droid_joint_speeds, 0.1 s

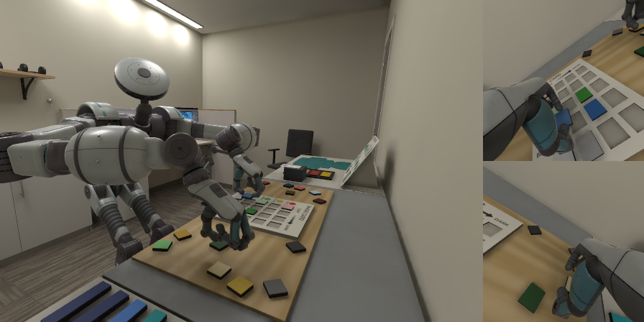R joints 118 51 -80 88 -117 65 -141, 909 -300 50, -2 0 -100, 100 3 -2, 26, tips 25 26 133, 25 91 135, 8 54 92. L joints 119 37 -84 113 49 -86 79, 765 43 51, 0 -1 -100, -100 -7 0, 19, tips 25 -30 133, 25 -85 135, 9 -55 80. Torso joints 283. Base. Camera 1230 -721 368, -54 82 -19, 83 55 3

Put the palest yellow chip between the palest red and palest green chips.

[-0.06, 0.03, 0.01, -0.20, -0.01, -0.15, -0.15, 0.78, 0.000, 0.000, 0.000, 0.000, 0.000, 0.000, 0.000, 0.000, 0.000, -0.05, -0.16, 0.00, -0.04, -0.08, -0.16, 0.24, 0.97, 0.000, 0.000, 0.000, 0.000, 0.000, 0.000, 0.000, 0.000, 0.000, 0.000, 0.000, 0.000, 0.00]
